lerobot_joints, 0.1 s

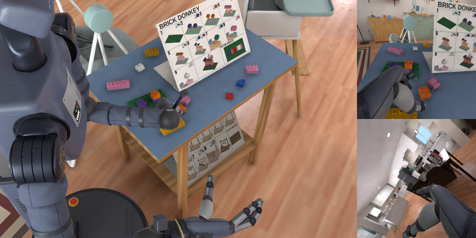R joints -3 24 31 131 65 -49 73, 495 -318 1154, 60 80 7, 80 -60 -5, 96, tips 15 -12 123, 21 106 124, 4 106 125, -13 107 122, -28 104 102. L joints 0 -1 -18 96 -54 -108 151, 423 287 765, 50 43 -75, 65 -76 0, 37, tips 15 -11 124, 15 -82 125, 6 -43 74, -10 -40 66, -21 -39 59. Torso joints 717. Base. Camera 330 -738 1936, 6 63 -77, 99 -11 -1
{"right_j1.pos": -3.5, "right_j2.pos": 24.5, "right_j3.pos": 31.1, "right_j4.pos": 130.8, "right_j5.pos": 64.9, "right_j6.pos": -48.6, "right_j7.pos": 73.2, "right_grip.pos": 100, "right_thumb_x.pos": 14.9, "right_thumb_y.pos": -12.0, "right_thumb_z.pos": 123.1, "right_index_x.pos": 21.1, "right_index_y.pos": 105.6, "right_index_z.pos": 124.2, "right_middle_x.pos": 3.9, "right_middle_y.pos": 106.3, "right_middle_z.pos": 125.3, "right_ring_x.pos": -12.6, "right_ring_y.pos": 106.7, "right_ring_z.pos": 121.6, "right_little_x.pos": -28.1, "right_little_y.pos": 104.4, "right_little_z.pos": 102.2, "left_j1.pos": 0.1, "left_j2.pos": -1.2, "left_j3.pos": -17.9, "left_j4.pos": 95.8, "left_j5.pos": -54.4, "left_j6.pos": -107.5, "left_j7.pos": 150.6, "left_grip.pos": 38, "left_thumb_x.pos": 15.2, "left_thumb_y.pos": -10.9, "left_thumb_z.pos": 124.3, "left_index_x.pos": 15.3, "left_index_y.pos": -81.8, "left_index_z.pos": 125.3, "left_middle_x.pos": 6.1, "left_middle_y.pos": -43.2, "left_middle_z.pos": 74.1, "left_ring_x.pos": -10.1, "left_ring_y.pos": -40.3, "left_ring_z.pos": 66.0, "left_little_x.pos": -21.1, "left_little_y.pos": -39.0, "left_little_z.pos": 59.4, "t1.pos": 716.7, "forward.pos": 0.0, "left.pos": 0.0, "turn_left.pos": 0.0}

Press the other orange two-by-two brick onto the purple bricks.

{"right_j1.pos": -3.4, "right_j2.pos": 24.5, "right_j3.pos": 31.1, "right_j4.pos": 130.9, "right_j5.pos": 64.9, "right_j6.pos": -48.7, "right_j7.pos": 73.3, "right_grip.pos": 100, "right_thumb_x.pos": 14.9, "right_thumb_y.pos": -12.0, "right_thumb_z.pos": 123.1, "right_index_x.pos": 21.1, "right_index_y.pos": 105.6, "right_index_z.pos": 124.3, "right_middle_x.pos": 3.9, "right_middle_y.pos": 106.3, "right_middle_z.pos": 125.3, "right_ring_x.pos": -12.6, "right_ring_y.pos": 106.7, "right_ring_z.pos": 121.6, "right_little_x.pos": -28.2, "right_little_y.pos": 104.3, "right_little_z.pos": 102.2, "left_j1.pos": 0.0, "left_j2.pos": -1.1, "left_j3.pos": -17.8, "left_j4.pos": 96.0, "left_j5.pos": -54.1, "left_j6.pos": -107.4, "left_j7.pos": 150.5, "left_grip.pos": 38, "left_thumb_x.pos": 15.4, "left_thumb_y.pos": -10.9, "left_thumb_z.pos": 124.3, "left_index_x.pos": 15.3, "left_index_y.pos": -82.0, "left_index_z.pos": 125.4, "left_middle_x.pos": 6.6, "left_middle_y.pos": -44.0, "left_middle_z.pos": 73.3, "left_ring_x.pos": -10.2, "left_ring_y.pos": -40.3, "left_ring_z.pos": 65.4, "left_little_x.pos": -20.7, "left_little_y.pos": -39.1, "left_little_z.pos": 59.4, "t1.pos": 716.3, "forward.pos": 0.1, "left.pos": 0.0, "turn_left.pos": 0.0}
